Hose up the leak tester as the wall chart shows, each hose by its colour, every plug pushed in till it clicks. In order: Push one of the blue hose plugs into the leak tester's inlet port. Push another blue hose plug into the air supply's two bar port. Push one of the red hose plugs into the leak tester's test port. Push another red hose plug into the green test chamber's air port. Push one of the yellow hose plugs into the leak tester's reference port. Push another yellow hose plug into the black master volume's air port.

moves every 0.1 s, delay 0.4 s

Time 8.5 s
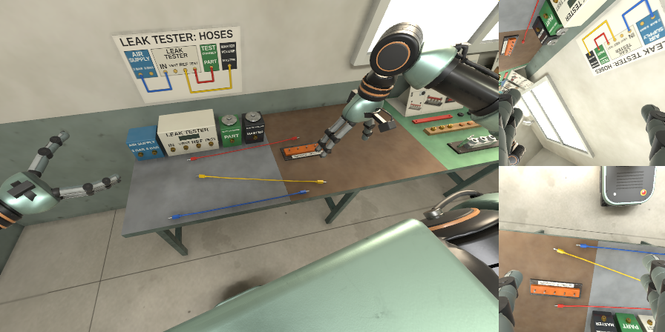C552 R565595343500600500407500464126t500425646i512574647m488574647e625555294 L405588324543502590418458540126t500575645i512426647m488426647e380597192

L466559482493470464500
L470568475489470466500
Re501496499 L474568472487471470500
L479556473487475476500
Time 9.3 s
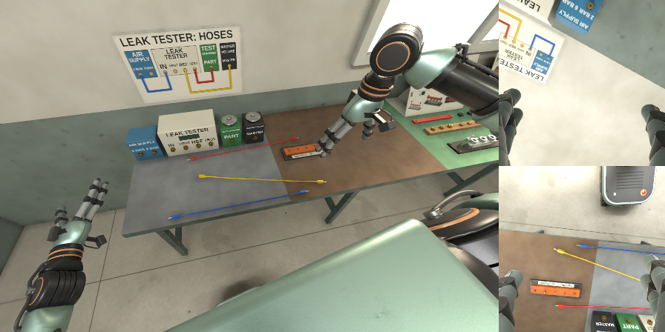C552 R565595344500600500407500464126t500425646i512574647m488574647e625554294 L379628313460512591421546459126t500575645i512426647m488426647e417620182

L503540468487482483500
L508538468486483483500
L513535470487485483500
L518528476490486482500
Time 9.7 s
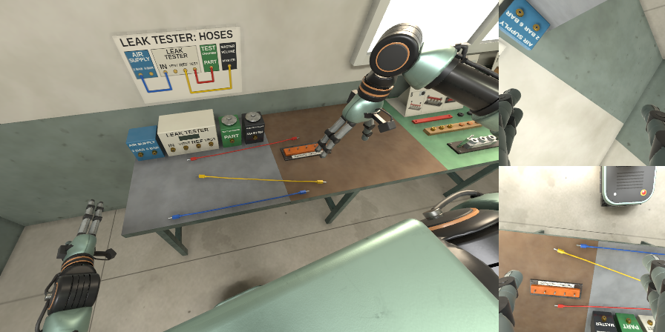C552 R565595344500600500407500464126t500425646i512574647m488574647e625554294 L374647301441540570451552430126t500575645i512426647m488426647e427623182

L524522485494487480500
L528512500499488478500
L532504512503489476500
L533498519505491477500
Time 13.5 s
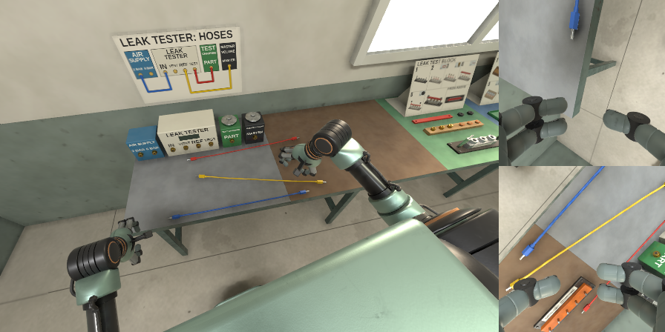C552 R538639356479592534419464547033t500471629i512522631m488522631e600613280 L407662301481587546531550419032t500528629i512478630m488479630e446630202

R494522490501518505500t500501500i500499500m500499500 Lt500499500i500500501m500499500
R494522488501518505500i500501500m500501500 Li500499500m500499500
R495520488501516504500i500501500m500501500 Li500499500m500499500
R497516489501514503500
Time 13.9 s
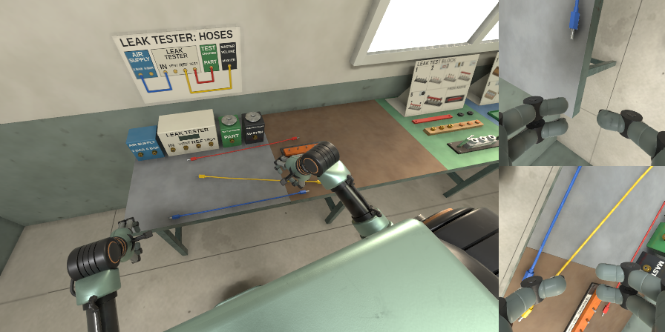C552 R533651353480589541439456566027t500476629i512521631m488521631e586624265 L407662301481587546531550419027t500523629i512479630m488479630e446630202

R498511492501510502500t500501500
hold
hold
R501499499
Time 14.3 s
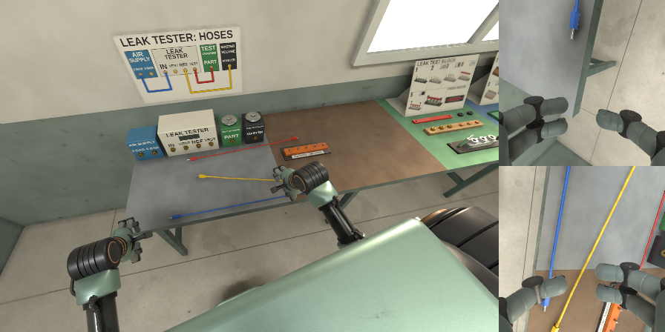C552 R531659349485587546459452577026t500477629i512521630m488521630e577628255 L407662301481587546531550419026t500522629i512479631m488479631e446630202

hold
hold
R500499499
R500499499500501500500 L500499498
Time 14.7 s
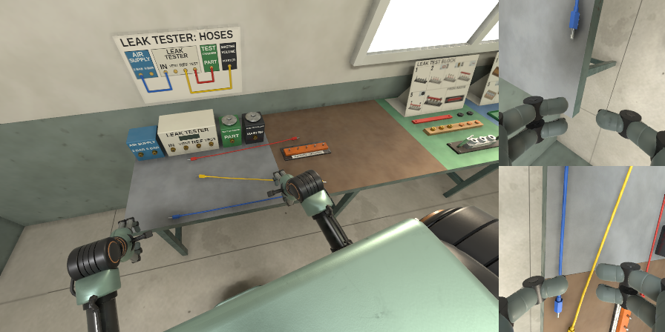C552 R531662348488587548467451580026t500478629i512521630m488521630e573629250 L407662301481587546531550419026t500522629i512479631m488479631e446630202

R500498498 L500498498
hold
hold
hold
B500499497
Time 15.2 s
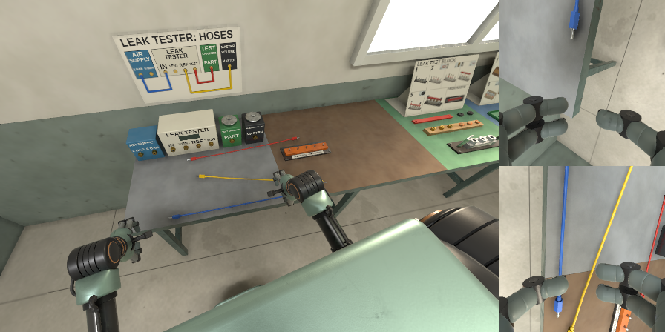C552 R531662348488587548467451580026t500478629i512521630m488521630e573629250 L407662301481587546531550419026t500522629i512479631m488479631e446630202

B502494486
B504487469
L502499500500500500500 B506481455
B506480452
B505483459
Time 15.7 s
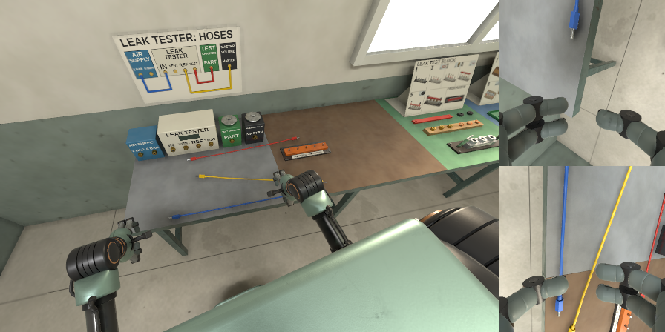C552 R531662347488587548467451581026t500478629i512521630m488521630e573629250 L407662301481587546531550419026t500522629i512479631m488479631e446630203

B503490477
hold
hold
hold
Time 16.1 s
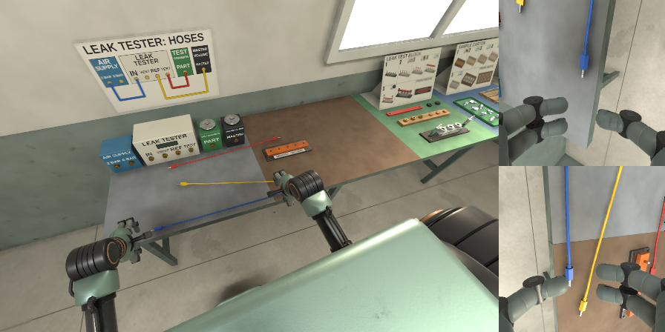C552 R531662347488587548467451581026t500478629i512521630m488521630e573629250 L407662301481587546531550419026t500522629i512479631m488479631e445630202

hold
hold
hold
hold
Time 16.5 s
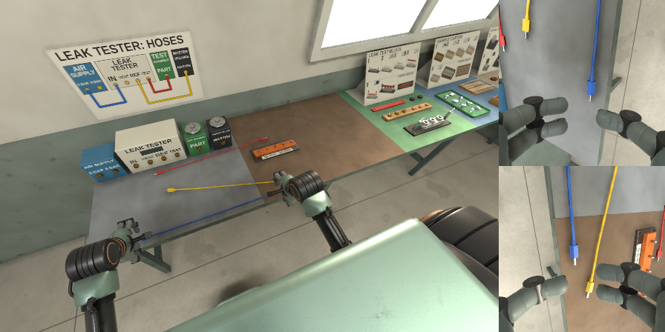C552 R531662347488587548467451581026t500478629i512521630m488521630e573629250 L407662301481587546531550419026t500522629i512479631m488479631e445630202

hold
R499504502496500499500 L498505502497500498500
R499511506492500498500 L498511506492500497500
R498517511488500497500 L497516510488500495500
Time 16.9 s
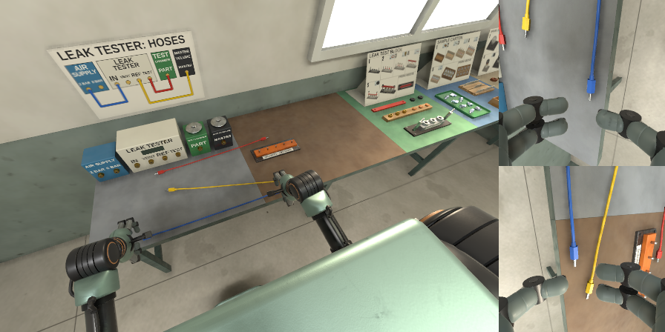C552 R531662347488587548467451581026t500478629i512521630m488521630e572629250 L407662301481587546531550419026t500522629i512479631m488479631e445630201

R497519513486501496500 L497518512487500494500
R497518513485501496500 L495519511486500494500
R497517512485500496500 L496518509485500494500
R498518510484500496500 L496518509485500494500
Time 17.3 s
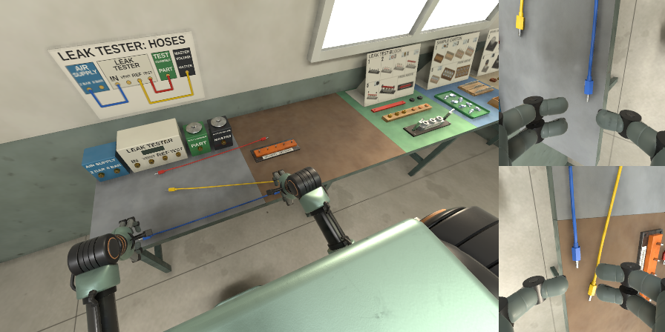C552 R531665349490591541466458584026t500478629i512521630m488521630e569630258 L407665303484591539533542416026t500522629i512479631m488479631e443631210

R499519509485501497500 L497519508486500494500
R499520507486500497500 L498520506487500494500
R499520505488500497500 L499520504488500495500
R499517502493500498500 L499517502493500497500
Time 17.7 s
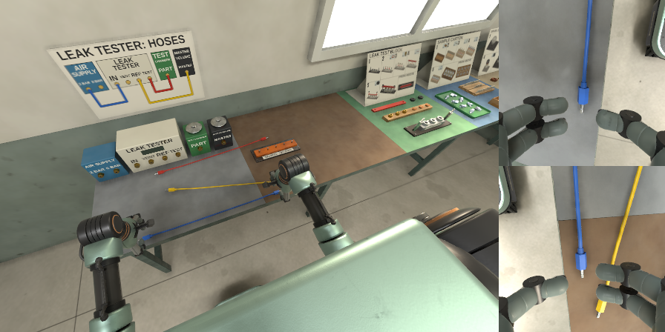C552 R530673353495597523465477591026t500478629i512521630m488521630e564630268 L405673306491597522535523409026t500522629i512479631m488479631e439631221

R500514499 L500514499
R501511498500500500500 L500511498
R501508498 L501508498
L500504499
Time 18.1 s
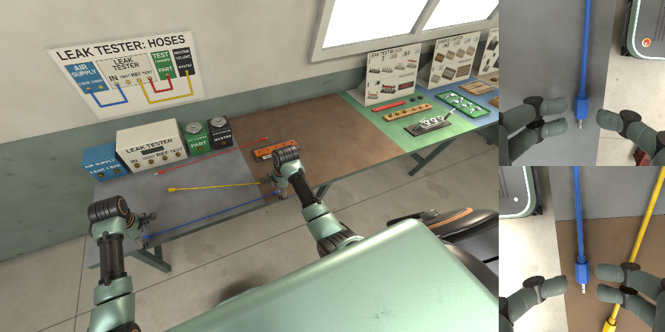C552 R529683356500600501465499594026t500478629i512521630m488521630e557627281 L405683309500600500536500407026t500522629i512479631m488479631e434628235

R500501500
hold
hold
Rt500504500i500496500m500496500 Lt500496500i500504500m500504500
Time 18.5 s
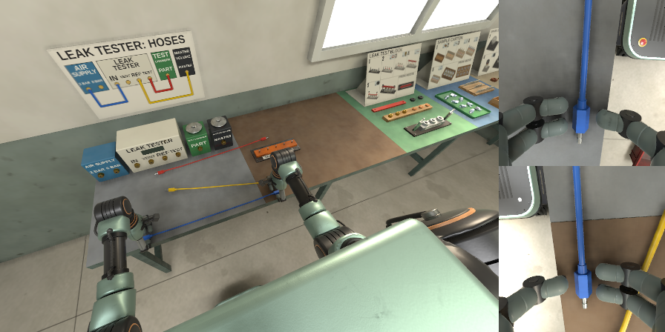C552 R529687356500600500465500594026t500478629i512521630m488521630e556627282 L405687309501600500536500407026t500522629i512479631m488479631e433628235

Rt500505500i500495500m500495500 Lt500495500i500505500m500505500
Li500505500m500505500
Rt500503500i500495500m500495500 Lt500497500i500505500m500505500
Rt500502500i500495500m500495500 Lt500498500i500505500m500505500
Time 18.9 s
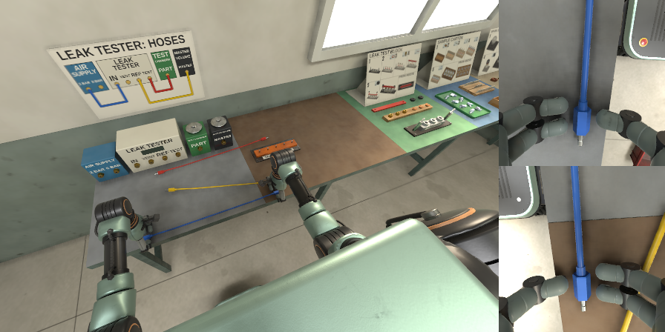C552 R529688356500600500465500594024t500479629i512521630m488521630e556627281 L404687309501600500536500407025t500521629i512479631m488480630e433628235

Rt500503500i500495500m500495500 Lt500497500i500505500m500505500
Rt500501500i500495500m500498500 Lt500497500i500505500m500505500
Rt500502499i500498499m500498499 Lt500501500i500505500m500499500
Rt500502498 Lt500500499i500501499m500501499
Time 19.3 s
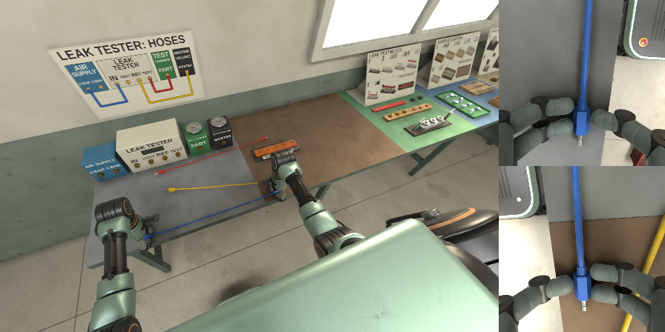C552 R529688356500600500465500594014t500483629i512514630m488515630e556627281 L404687309500600500536500407014t500517629i512486631m488486631e433628235

Rt500504498i500497499m500496499 Lt500497498i500502498m500503498
Ri500497499 Lt500495498m500504498
Rm500497499 Lm500503499
Li500503499m500503499
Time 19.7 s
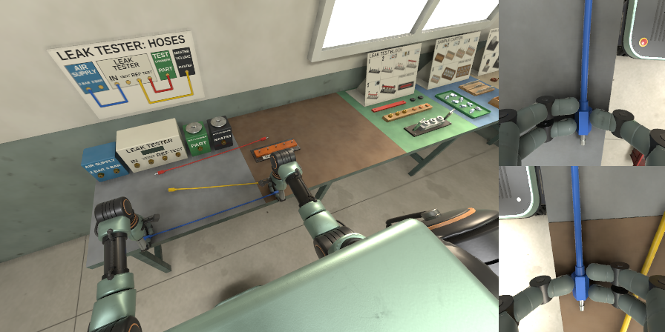C552 R529688356500600500465500594012t500484630i512513631m488513631e556627281 L404687309500600500536500407011t500517630i512489631m488487631e433628235

R500498499 L501498499t500496498i500504498m500504498
R500492499 L500492499t500495498m500505498
R500482499 L500483500i500505497
R499468500503499502500 L499469500504501501500t500494497i500506497m500505498
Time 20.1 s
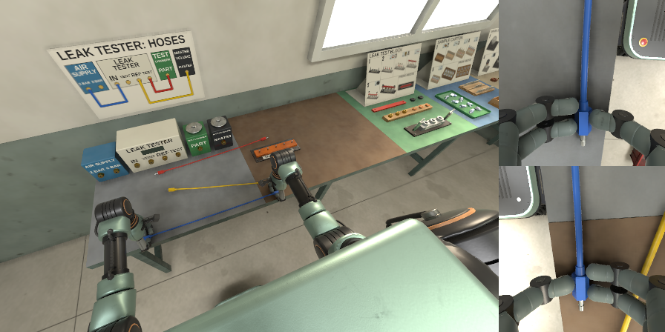C552 R529687356500600500465500594011t500484629i512512631m488513631e556627281 L404687309500600500536500407010t500515629i512489631m488488630e433628235

R497458500506498504500t500504498i500496498m500496498 L498458500507502501500
R495454499509497506500 L496453499511503502500t500493497i500507497m500506498
R492455499511497508500t500505497i500495497 L495455500514503502500t500493496m500507497
R491461501513496509500t500506497m500495498 L495462500515503502500t500492496
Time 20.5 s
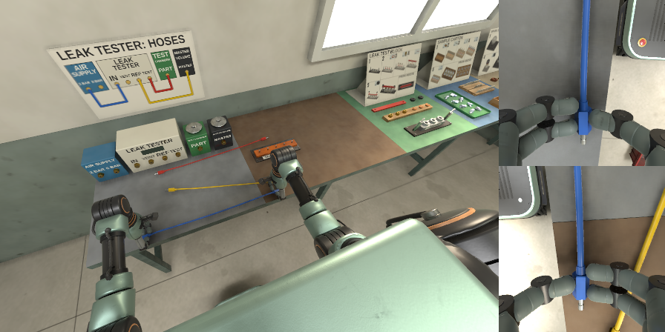C552 R529683356500600500465500594010t500485629i512512631m488512631e556627281 L405683309500600501536500407009t500515629i512489631m488489630e433628234

R490468501513496509500i500494497 L494468501515503502500t500491495i500506497m500508496
R489473502513496509500t500507497 L493473502516504502500t500490495
R489478501512496509500 L493478502515504502500t500490494i500507496m500509495
R491483501511496508500t500508496i500493496m500494497 L495483501513503501500
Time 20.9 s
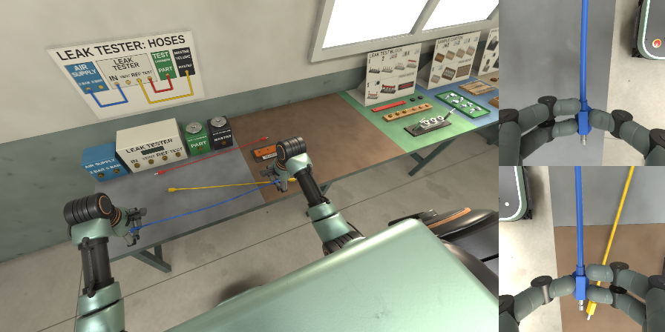C552 R526662357488598517461480590009t500485629i512512631m488512630e563628278 L402662310497598521532521407008t500515630i512491630m488489631e430629227

R493489500509497507500 L496489501511502501500t500489493m500510495
R496495500505498504500t500509495i500491496m500492497 L498495500
L500498500502501500500
Lt500488492i500509496m500511494
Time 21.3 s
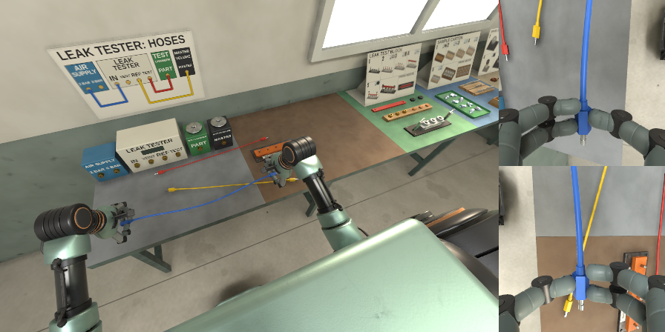C552 R521653359475591533460459582009t500485630i512512631m488512630e569628273 L400653312496591541526541412007t500515630i512491630m488489631e423629217

Rt500511493i500491494m500491495
Lt500487491i500509495m500512493
Ri500490494
R501499498 Lt500486491i500510495m500513493
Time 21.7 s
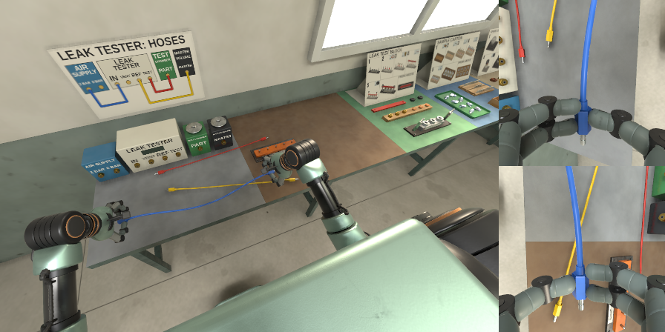C552 R520652359471589536460454580009t500485630i512511631m488511631e570628272 L399652312497589546525545414007t500515630i512491630m488489631e421628214

Rt500513492i500489493m500490494
Lt500485490i500510494m500514492
hold
Rt500514491i500488492m500489494 Lt500484489i500511493m500514491
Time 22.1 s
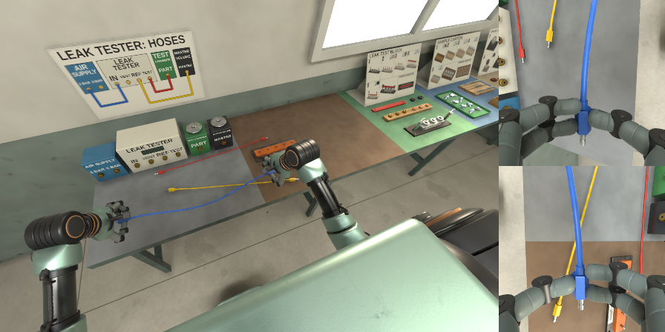C552 R520652359471589536460454580009t500485630i512511631m488511631e571628272 L399651312497589546525545414007t500515630i512491631m488489631e421628214

hold
Lt500483488m500515491 B501502500
Rt500515490i500487491m500488493 B505508500
Lt500482487i500512492m500516490 B511516500
Rt500516490i500486491m500487493 B518525500
B523533500
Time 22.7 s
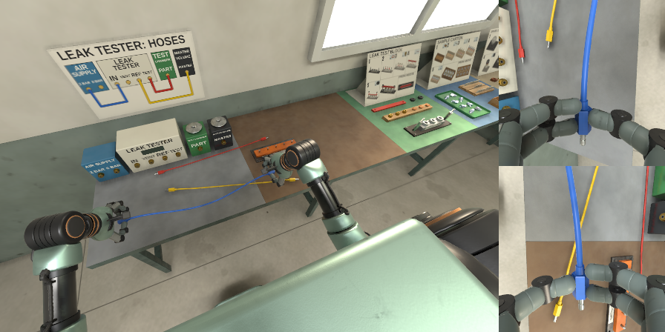C552 R520652359471589536460454580008t500485630i512511631m488511631e570628272 L399651312496589546525545414007t500514630i512491631m488489631e420628214

Rt500517488i500485490m500486492 Lt500481486i500513492m500517489 B529540500
B532545500
Lt500480485i500514491m500518488 B535550500
Rt500518487i500484489m500485491 B538555500
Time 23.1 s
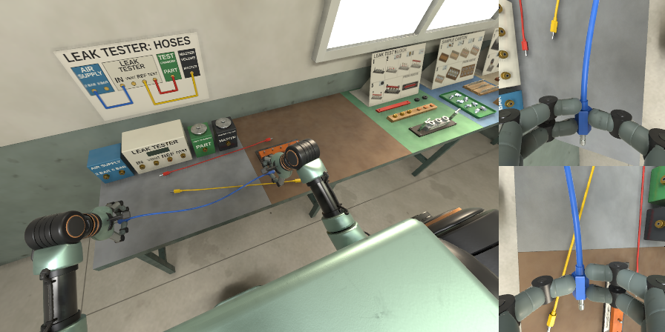C552 R519652359471589536460454580008t500486630i512511631m488511631e569628272 L398651312496589546525545414007t500514630i512491631m488489631e419628214

B540557500
L498500498 B540557501
Rt500519486i500483488m500484490 B540556501
B539555500
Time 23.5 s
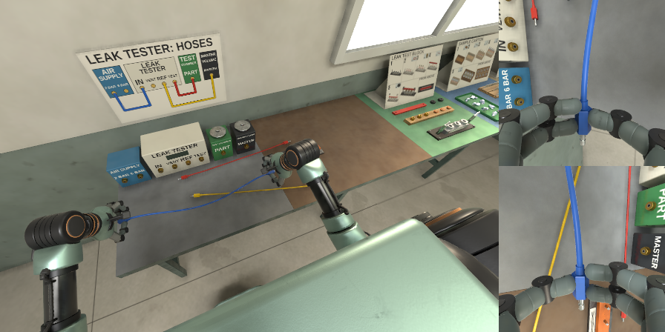C552 R519652359471589536460454580008t500486630i512511631m488511631e570628272 L399651312496589546525545414007t500514630i512491631m488489631e420628214

B537552500
B533547500
B529541500
B524534500
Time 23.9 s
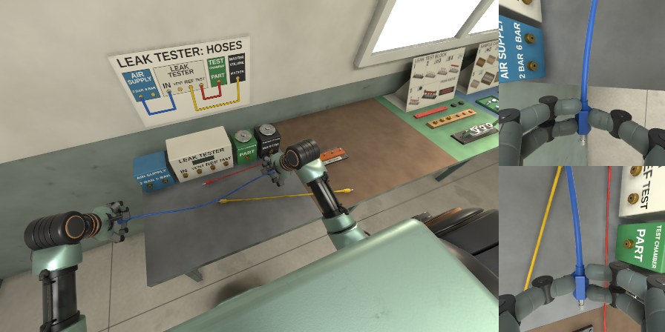C552 R520652359472589536460455580008t500486630i512511631m488511631e574628271 L399652312497589546525545414007t500514630i512491631m488489631e424628212

B519528500
B513519500
B507510500
hold
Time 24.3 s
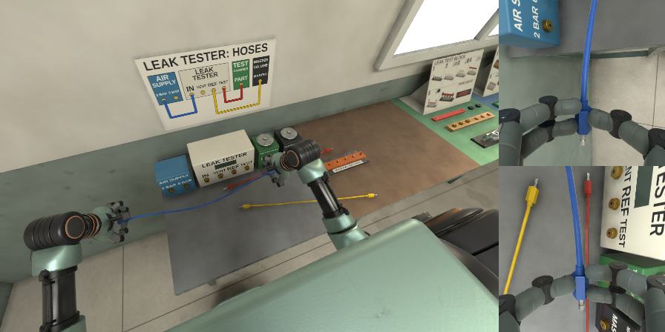C552 R520651359472589536460455580008t500486630i512511631m488511631e572628271 L400652312497589546525545414007t500514630i512491631m488489631e421628213

hold
hold
hold
hold
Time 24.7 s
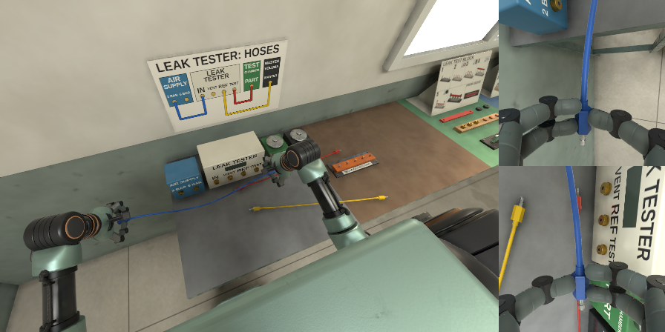C552 R520651359472589536460455580008t500486630i512511631m488511631e572628271 L400652312497589546525545414007t500514630i512491631m488489631e422628213

hold
hold
hold
hold
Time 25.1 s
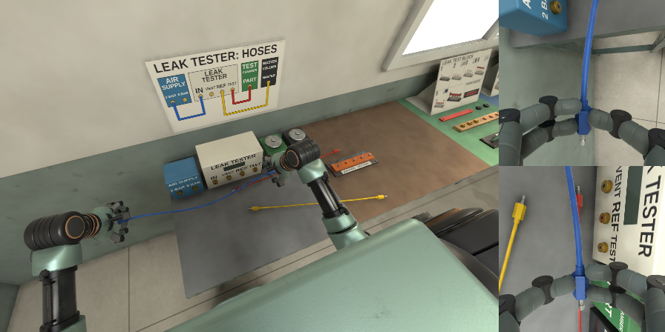C552 R520652359471589536460454580008t500486630i512511631m488511631e570628272 L399651312496589546525545414007t500514630i512491631m488489631e420628213

hold
hold
R492499498500497500500 L506499503500503500500
R483499496501493500500 L512499507501507500500
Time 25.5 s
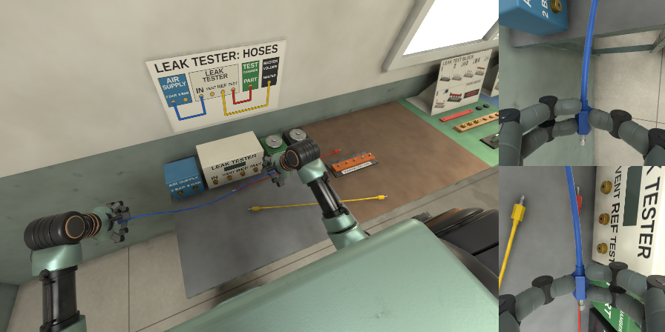C552 R520652359471589536460454580008t500486630i512511631m488511631e570628272 L399651312497589546525545414007t500514630i512491631m488489631e420628213

R477500495501488500500 L516500510501512500500
R475500494501484501500 L518501511501516501500
R474500494501483501500 L518501511501518501500
R475502494501482501500 L518501511501518500500
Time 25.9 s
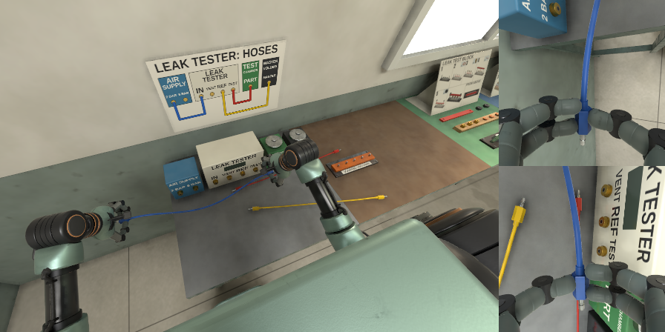C552 R517652359470589536458454578008t500486630i512511631m488511631e569628272 L401651313498589546522545414007t500514630i512491631m488489631e421628214

R476502494501482500500 L517502510501518500500
R477502494501482500500 L516502510502518500500t500480484i500513492
R477503494502482501500 L516503510502519500500
R478504495502482501500 L516504510501519500500
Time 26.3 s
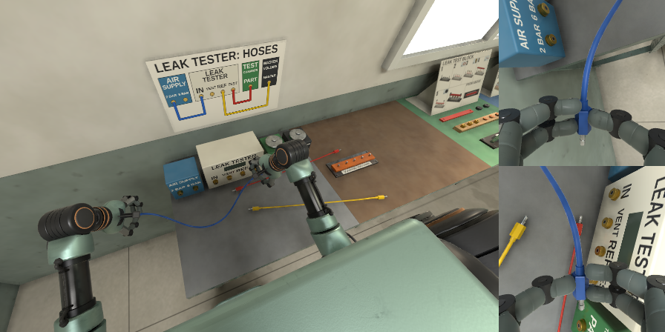C552 R505652356461588528439453564008t500486630i512511631m488511631e557630271 L409652318509588546498547412007t500514630i512491631m488489631e427629221

R479505495501482500500 L516504509501518501500
R479506495501482500500 L516505509501518501500
R479507496501483501500 L515506509501518500500
R479507496501483501500 L514507509501518500500
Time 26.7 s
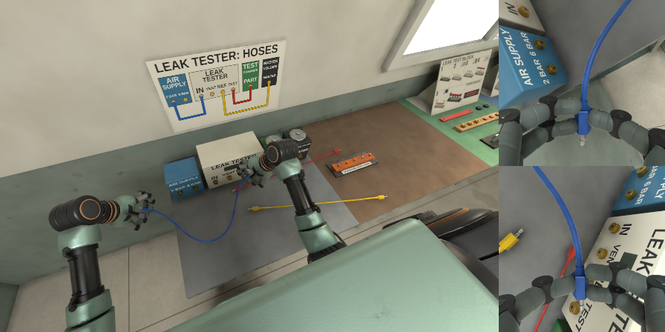C552 R495654354455587519425451544008t500486630i512511631m488511631e550630273 L416654323522587544474548416007t500514630i512491631m488489631e429629227

R480508496501482500500 L514509509502518501500
R480510496501482500500 L514510510502518501500
R481511496501482501500 L514511509501518501500
R482512497502482501500 L513512509501518501500
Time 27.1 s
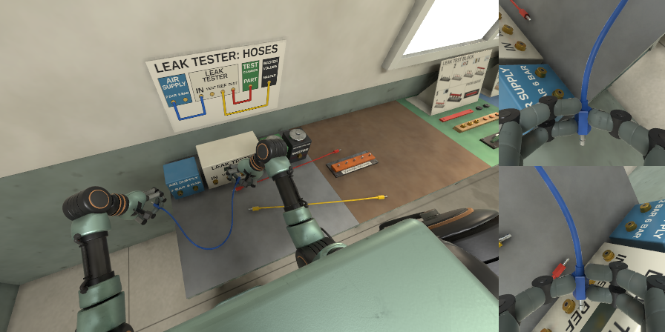C552 R487657352451587509417450526008t500486630i512511631m488511631e544629275 L422657327531587539455549425007t500514630i512491631m488489631e431628232

R482515497502482500500 L513514509501518500500
R483517497501483500500 L512517509501518500500
R483520499501482500500 L510520510501518501500
R485522500501483501500 L509522509501517501500
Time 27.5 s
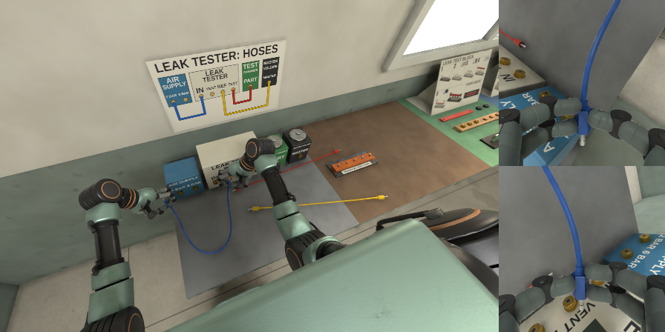C552 R478662350450586497414450501008t500486630i512511631m488511631e537626279 L428662331539587531436550441007t500514630i512491631m488489631e433627239

R489522500501486501500 L507521507501515501500
R494517500501490500500 L505517504501510501500
R497508499501495500500 L503509501501505500500
hold
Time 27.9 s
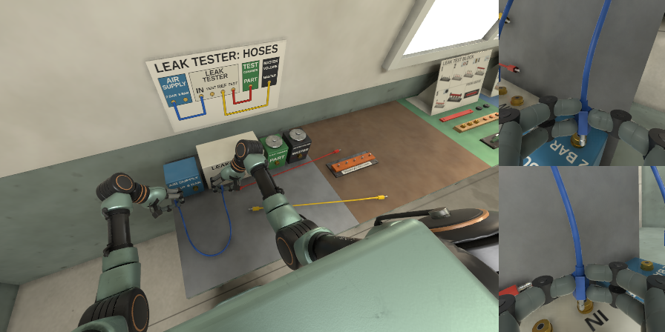C552 R471670350452586485416450478008t500486630i512511631m488511631e532623284 L433670335546587521423550461007t500514630i512491631m488489631e434624247

R501499498501500500500
hold
R501499500 L500499500
R500499503501501500500 L499499503
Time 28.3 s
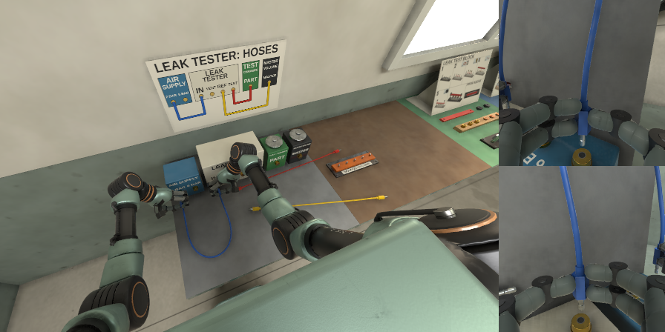C552 R468676350454586480420450467008t500486630i512511631m488511631e529620289 L435676336548586515418550472007t500514630i512491631m488489631e434621252

R499499506501502500500 L498499505
R499499506 L498498505
R499499505 L499498504
R499498504 L499499504
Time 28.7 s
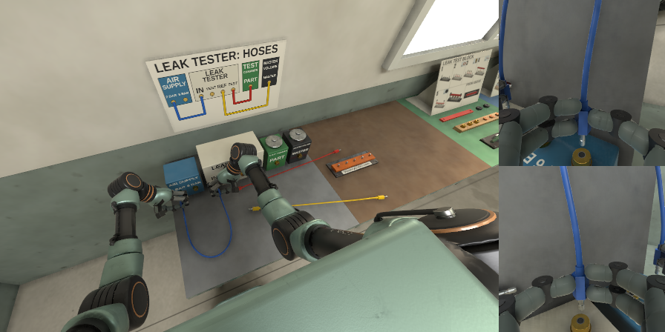C552 R468676350454586481420450467008t500486630i512511631m488511631e529620289 L435676337548586516418550472007t500514630i512491631m488489631e434621252

R498498504 L499499504
R498499505 L498498505
R498499505 L498499504t500480483i500513493m500519487
L499499502
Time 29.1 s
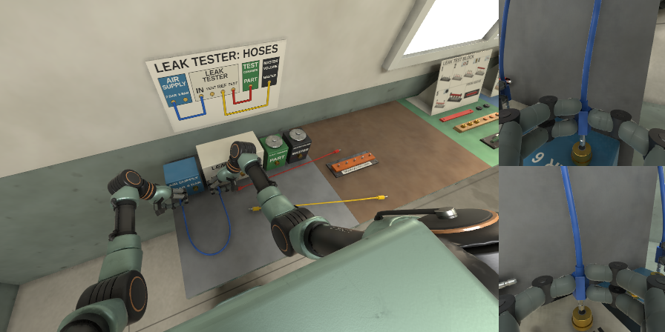C552 R468676353453587482420450468008t500486630i512511631m488511631e529619291 L434676339548586515418550472007t500514630i512491631m488489631e432619255

hold
Rt500520485i500482487m500484491
hold
R500499501 L499498501
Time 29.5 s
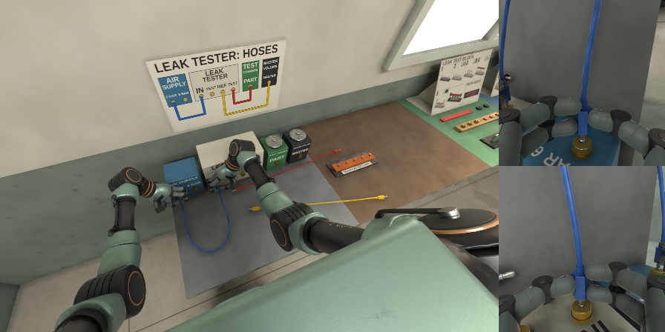C552 R467676355453587482420450468008t500486630i512511631m488511631e528618294 L433676341548586515418550472007t500514630i512491631m488489631e431618257

R498499506 L498498505
R496499511 L496498510
R495499514 L494499514
R494499515 L494499515501500501500
R495499513 L495498513
Ri500483489m500483490
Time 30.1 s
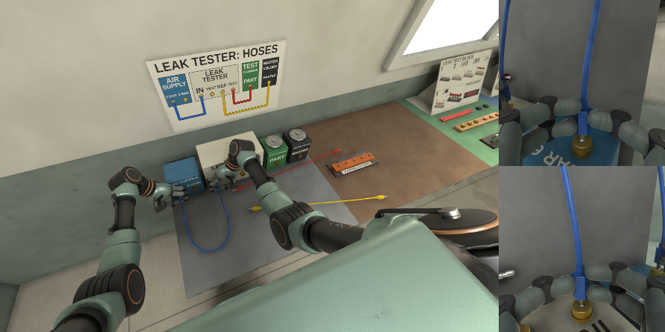C552 R466676357453587482420450468008t500486630i512511631m488511631e527616297 L432676343548586515418550472007t500514630i512491631m488489631e430616260

R498499505 L498498504
R500499500 L500498499
R501499497 L501498496
R502499496 L502498495
